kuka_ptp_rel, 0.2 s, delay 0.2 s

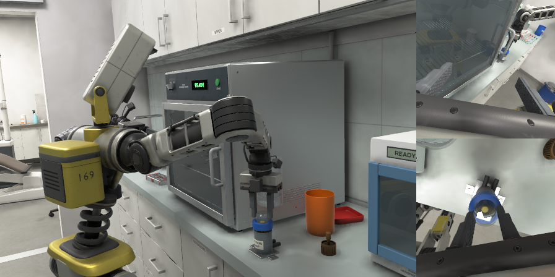R joints 7 110 -19 126 -80 70 16, 303 -387 119, 0 0 -100, 23 -97 0, 38. L joints 22 43 14 138 -73 81 -11, 323 140 310, 26 -91 -33, -95 -29 5, 110. Torso joints 453. Base. Camera -531 -997 499, 71 69 -15, 69 -72 -6

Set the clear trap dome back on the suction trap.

R: PTP_REL {A1 -0.87, A2 -0.76, A3 -0.74, A4 0.18, A5 -1.62, A6 -1.00, A7 0.58}
R: GRIP(28.0)
